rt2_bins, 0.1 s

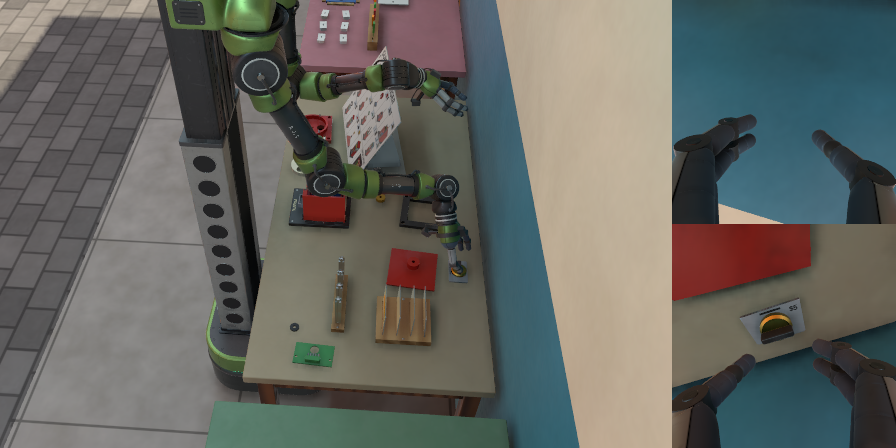R 615 -177 65, 42 0 -91, 20 98 9, 62, tips 0 -40 145, 12 39 146, -12 39 147. L 591 188 341, 87 -15 -46, 10 99 -13, 61, tips 0 40 146, 12 -38 147, -12 -38 147. Base. Camera 351 -1422 1538, -6 67 -74, 100 8 0

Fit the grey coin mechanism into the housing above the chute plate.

0 128 128 126 128 127 128 129 128 128 128 128 128 128 128 128 128 128 128 128 128 128 128 133 128 128 128 128 128 128 128 128 128 128 128 128
